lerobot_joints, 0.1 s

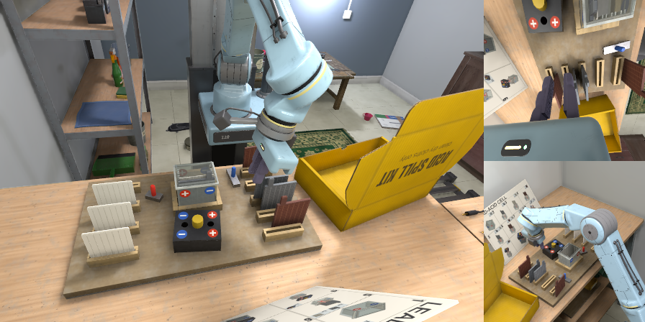R joints 14 35 16 82 -48 77 -103, 628 -93 166, 1 -26 -97, -100 -2 0, 17. Torso joints 485. Camera 1003 -245 513, -74 24 -63, 25 97 8
{"j1.pos": 14.2, "j2.pos": 35.0, "j3.pos": 15.9, "j4.pos": 81.9, "j5.pos": -48.2, "j6.pos": 77.4, "j7.pos": -103.0, "grip.pos": 24, "t1.pos": 484.5}

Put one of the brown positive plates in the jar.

{"j1.pos": 10.7, "j2.pos": 38.2, "j3.pos": 16.5, "j4.pos": 76.8, "j5.pos": -48.1, "j6.pos": 80.3, "j7.pos": -102.4, "grip.pos": 24, "t1.pos": 484.5}
